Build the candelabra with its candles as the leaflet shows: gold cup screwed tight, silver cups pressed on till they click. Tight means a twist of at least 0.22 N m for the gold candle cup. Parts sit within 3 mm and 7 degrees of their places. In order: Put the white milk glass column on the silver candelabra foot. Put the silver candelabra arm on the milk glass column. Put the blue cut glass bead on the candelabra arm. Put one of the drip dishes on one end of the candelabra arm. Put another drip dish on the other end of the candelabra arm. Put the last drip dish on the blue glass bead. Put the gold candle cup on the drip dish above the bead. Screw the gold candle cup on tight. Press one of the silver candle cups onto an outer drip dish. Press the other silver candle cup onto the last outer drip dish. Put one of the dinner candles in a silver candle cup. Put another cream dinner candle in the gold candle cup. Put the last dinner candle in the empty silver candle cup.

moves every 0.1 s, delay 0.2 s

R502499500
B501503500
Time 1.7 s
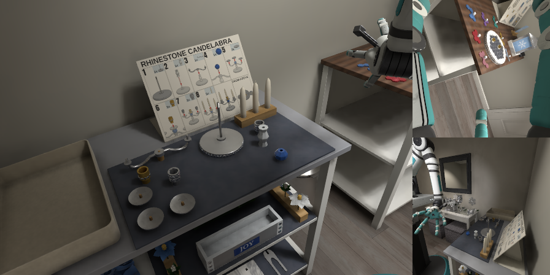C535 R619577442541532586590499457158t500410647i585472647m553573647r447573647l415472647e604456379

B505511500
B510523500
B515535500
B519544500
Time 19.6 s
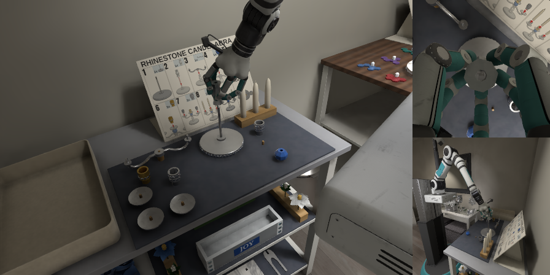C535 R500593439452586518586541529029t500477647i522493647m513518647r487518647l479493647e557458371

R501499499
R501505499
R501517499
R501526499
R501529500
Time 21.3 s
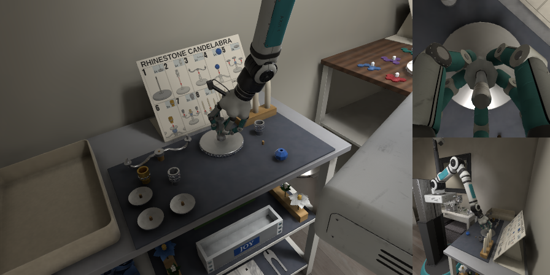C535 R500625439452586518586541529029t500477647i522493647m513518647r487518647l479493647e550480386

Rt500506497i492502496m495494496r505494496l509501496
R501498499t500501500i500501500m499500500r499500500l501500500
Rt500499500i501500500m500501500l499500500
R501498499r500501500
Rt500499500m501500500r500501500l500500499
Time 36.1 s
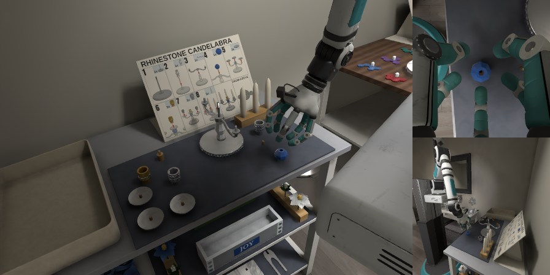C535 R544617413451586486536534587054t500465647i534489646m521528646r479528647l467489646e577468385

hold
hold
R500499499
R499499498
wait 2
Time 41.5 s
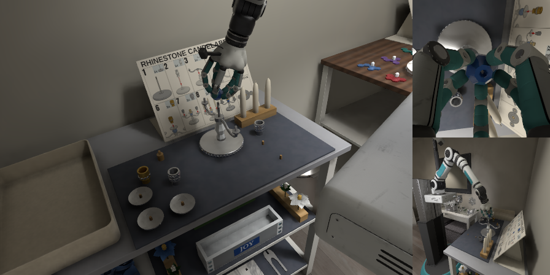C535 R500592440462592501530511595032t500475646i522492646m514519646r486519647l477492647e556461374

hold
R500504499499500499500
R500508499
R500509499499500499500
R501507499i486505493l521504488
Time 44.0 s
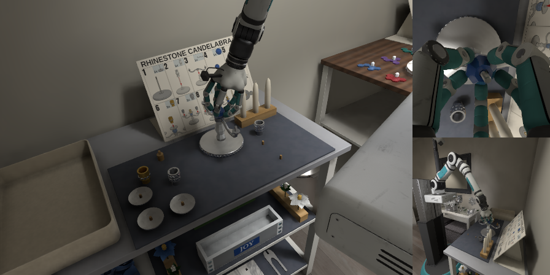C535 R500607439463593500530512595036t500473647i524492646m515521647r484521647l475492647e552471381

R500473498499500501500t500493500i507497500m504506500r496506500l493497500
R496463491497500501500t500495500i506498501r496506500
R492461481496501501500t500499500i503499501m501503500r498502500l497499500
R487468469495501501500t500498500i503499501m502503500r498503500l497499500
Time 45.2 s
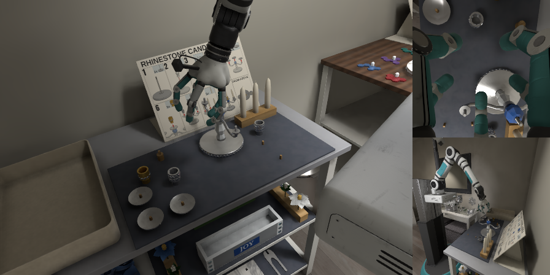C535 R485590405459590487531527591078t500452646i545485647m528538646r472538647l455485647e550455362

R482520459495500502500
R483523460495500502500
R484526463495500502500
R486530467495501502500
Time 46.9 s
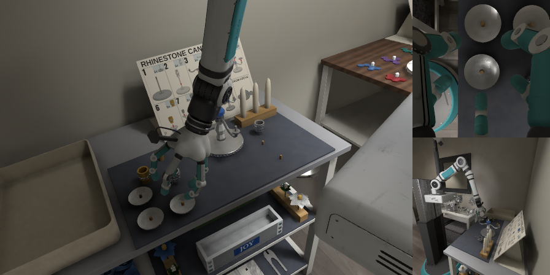C535 R470618372456586475532541585080t500452646i546485647m528539646r472539647l454485647e529470362

R502515500507503486500
R501514500507503486500
R501513500507503487500
R501512500506503488500
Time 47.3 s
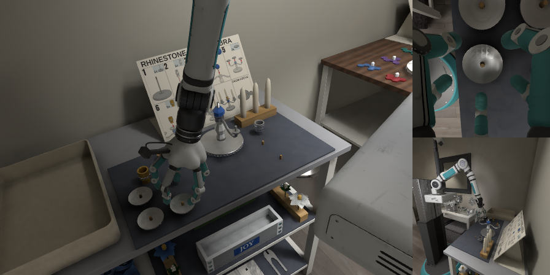C535 R471625372474595484542526587080t500452646i546485647m528539646r472539647l454485647e524472358

R501512500506503489500
R501512500506503489500
R501511499505502490500t500503500i497501500m498497500r502497500l503501500
R501510500504502492500t500505500i495502500m497496500r503496500l505502500
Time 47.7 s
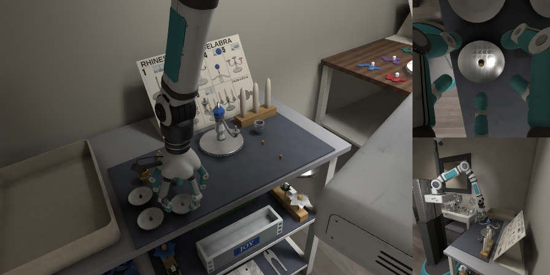C535 R471630373490599495548509587080t500452646i546485647m528539646r472539647l454485647e518476354

R502509500503501495500r503496500
R502509500t500505500i495502500m497496500r503496500l505502500
R502506500t500504500i495501500m497496500r503496500l505502500
R501502500t500504500i495501500r503496500l505501500
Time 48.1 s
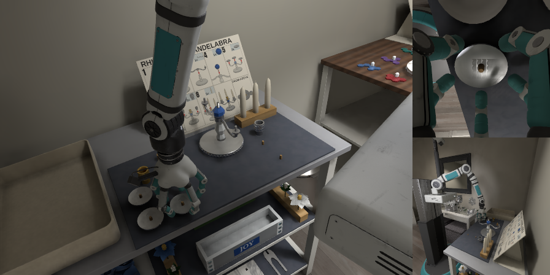C535 R471635373500600500550500586072t500456646i542486647m526536646r474535647l458487647e513481352

Rt500504500i495501500m497496500r503496500l505501500
Rt500499500i495502500m497496500r500499500l505501500
Rt500502499i497501499m499498499r502497499l503501499
Rt500505498i493502497m496494497r505493497l507503497
Rt500509498i489504496m493491497r508489496l512504496
R502493501500501500500t500509498i488504496m493490497r508489496l512504496
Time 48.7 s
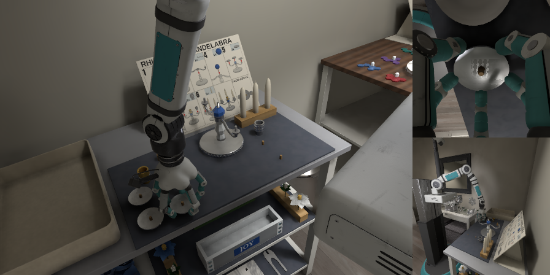C535 R471636373500600500550500586064t500459646i538488647m523532647r476532647l463488647e512482352

R503481502500502500500r508490496
R509469507500504500500i488503496
R516461515500508500500
R522458522500510500500m492491496
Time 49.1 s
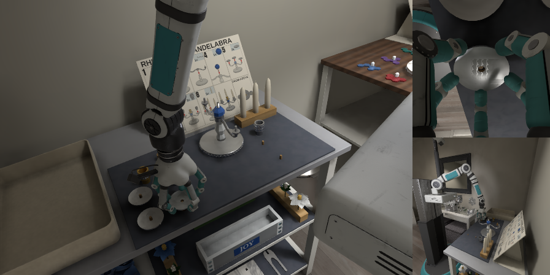C535 R472632373500600500552500585062t500461646i537488646m523531646r477531646l464488646e514480352

R525458525500511500500
R526460526500511500500
R526462526500511500500
R527463527500511500500
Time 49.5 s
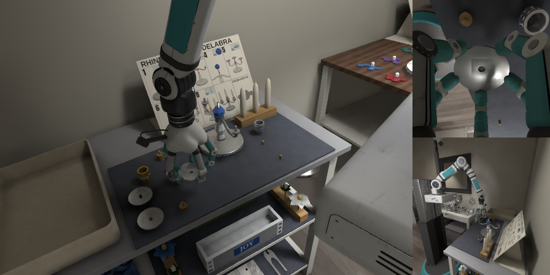C535 R481614383500600500564500577062t500461646i537488646m523531646r477531646l464488646e525467353

R529463528500510499500
R529464529500510499500
R530466529500511499500
R531469531500511500500
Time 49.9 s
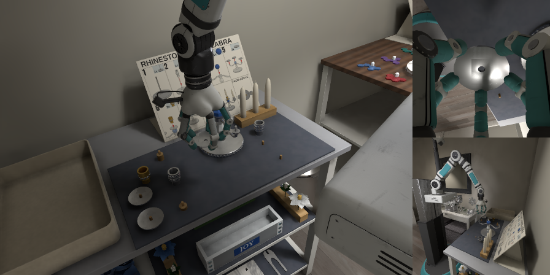C535 R492598395500600500576500566062t500461646i537488646m523531646r477531646l464488646e538456354

R532471532500511500500
R530479531500510499500
R527490527500508499500i488503496r509491496
R520501519500506500500
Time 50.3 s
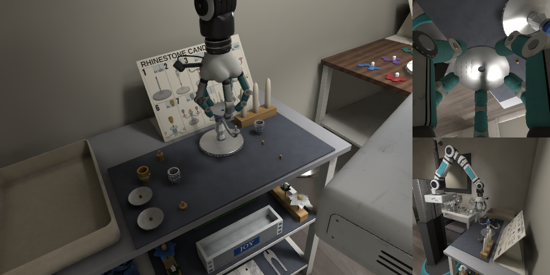C535 R505586409499600500585501552062t500461646i537488646m523531646r477531646l464488646e550450354

R511509510500504500500
R505509503501503499500
R502504500
R501500499500500500500
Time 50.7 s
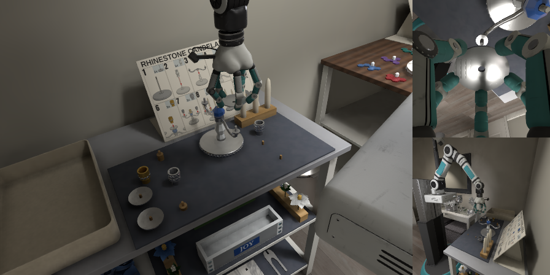C535 R511587416500600499589500545062t500461646i537488646m523531646r477531646l464488646e553451358

hold
hold
R501512499
R501525499
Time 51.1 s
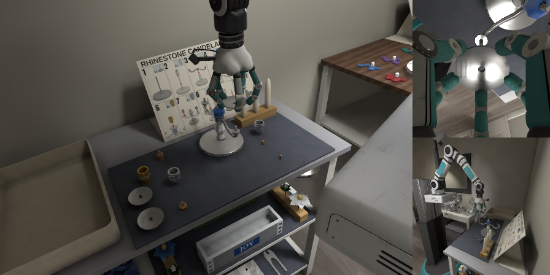C535 R511588416500600500590500544062t500461646i537488646m523531646r477531646l464488646e553451359

R501533499
R500532500
R501524500
R501514499
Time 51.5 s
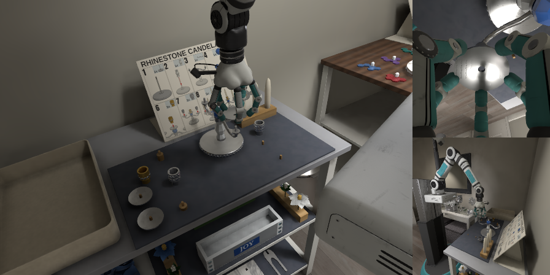C535 R511597416501600499590500544062t500461646i537488646m523531646r477531646l464488646e549456363

R502508499
R501506499
R501506500
R501506500
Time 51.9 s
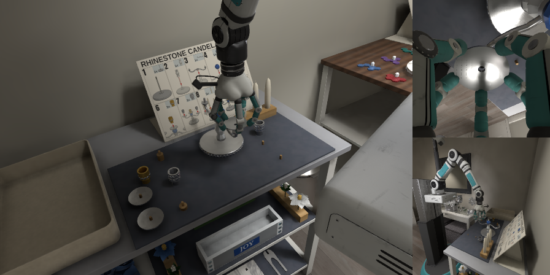C535 R511605416500600500590500544062t500461646i537488646m523531646r477531646l464488646e547460367

hold
R501500500t500509497i487502496r508492496
hold
hold
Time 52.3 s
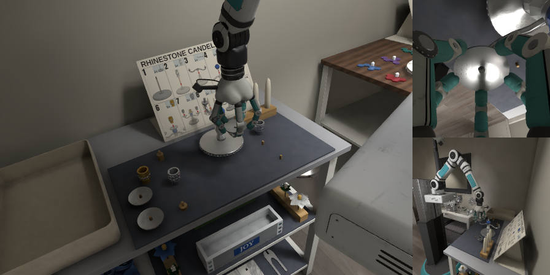C535 R511607416500600500590500544062t500461646i537487646m523531646r477531646l464488646e546461368

hold
R503504500
R505507501
R504506501
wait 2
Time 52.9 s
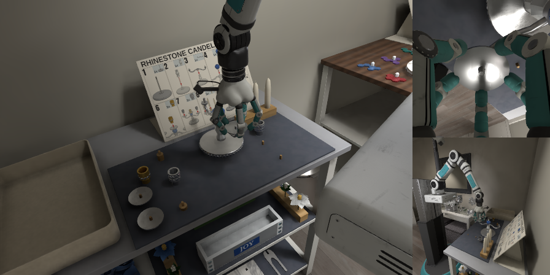C535 R512609416500600500590500545062t500461646i537487646m523531646r477531646l464488646e545462369

hold
hold
Rt500504499i494501499m496495499r504496499l506502499
Rt500499500i499500500m500499500r500499500l501500500
Ri501500500m500501500r500501500l499500500
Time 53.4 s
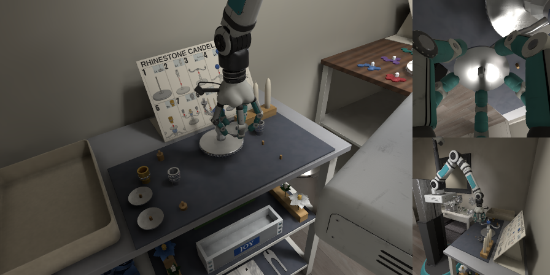C535 R512610416500600500590500544062t500461646i537487646m523531646r477531646l464488646e545463369

Rm500501500r500501500
Rt500499500i501500500m500501500r500501500l499500500
Rr499501500
Rt500495500i505498500m503504500r497504500l495498500
Rt500495500m503505500r497504500l494498500
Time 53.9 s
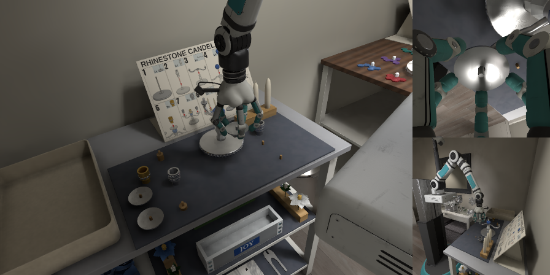C535 R512610416500600500590500544066t500459646i539487647m524533647r476533647l462488647e545463369

hold
Ri502500500m501502500
R498493497500499502500r499501500
R493482493500497504500
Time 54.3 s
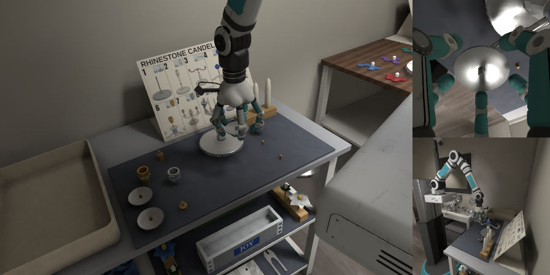C535 R512610416500600500590500544076t500454646i543485647m527537647r474537647l457486647e545463369

R484476485500496507500t500498500i502499500m501502500r498502500l498499500
R474480475500495509500
R466487469500493509500
R463494468500493509500
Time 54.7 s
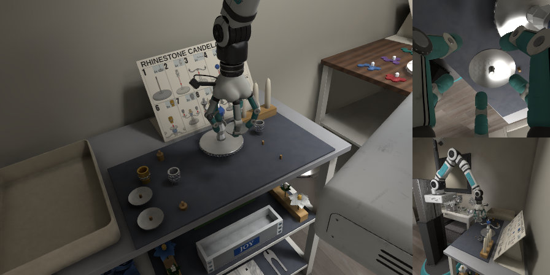C535 R507603412493600500587506548078t500453646i544485647m528538647r472538647l456486647e547458365

R462499467499494510500i501500500l499500500
R463502467499494511500
R463504467500493510500
R463506467500493510500
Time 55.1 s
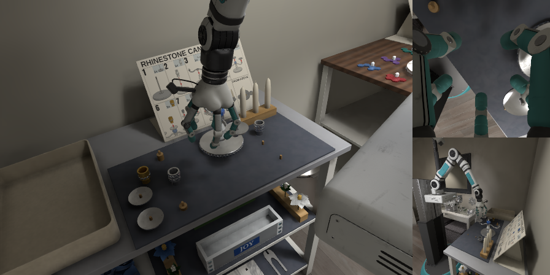C535 R490601397480598498581518556080t500452646i546485647m528539647r472539647l454485647e544455358

R463507467499494511500
R464509468499494511500
R465511468500493510500
R464513469500493510500
